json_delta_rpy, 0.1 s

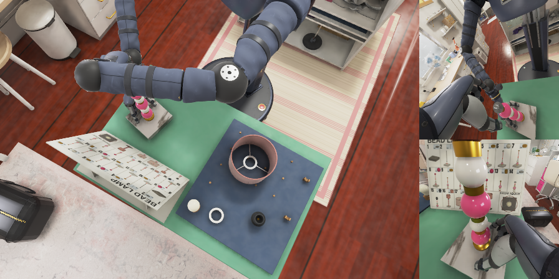R 550 41 43, -14 57 -81, 97 23 0, 57, tips 16 -2 125, 15 97 126, 6 43 75, -10 41 66, -22 39 59. L 541 62 345, -3 0 -100, 61 79 -2, 52, tips 15 0 124, 15 -90 126, 6 -43 74, -10 -40 66, -22 -39 59. Base. Camera 602 554 1081, -18 -24 -95, -80 60 0

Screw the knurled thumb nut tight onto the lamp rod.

{"right": {"grip": 0.44}, "left": {"position": {"x": -3.8, "y": 2.9, "z": 1.8}, "rotation": {"roll": 0.4, "pitch": 1.2, "yaw": 8.8}, "grip": 0.40, "thumb": {"thumb_x": 0.0, "thumb_y": -4.5, "thumb_z": -7.2}, "index": {"index_x": 0.1, "index_y": 3.5, "index_z": -6.5}}}
